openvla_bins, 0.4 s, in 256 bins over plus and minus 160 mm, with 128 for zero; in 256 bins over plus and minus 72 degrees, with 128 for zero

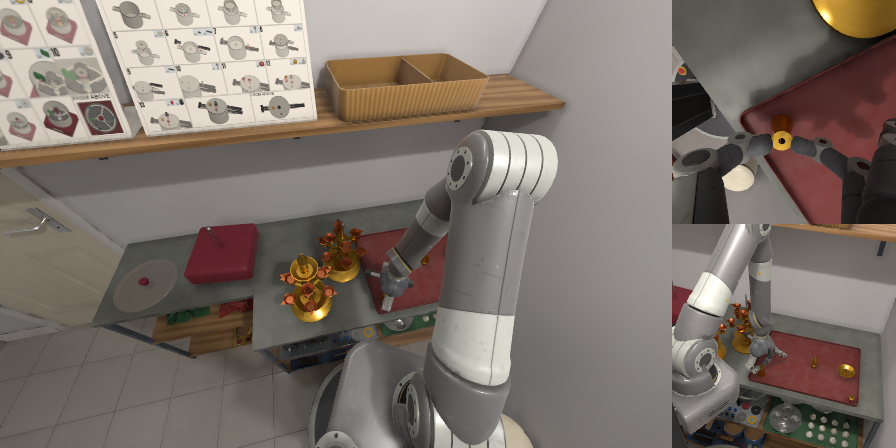R 202 276 882, 0 62 78, 31 -75 59, 21, tips 0 -26 158, 30 124 158, 0 18 159, -30 124 158. Base. Head 18 50. Camera 908, 0 -64 -77

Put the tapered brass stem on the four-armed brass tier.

126 101 100 128 127 127 5 128 130 128 128 122 132 128 126 128 128 123 132 128 128 128 128 128
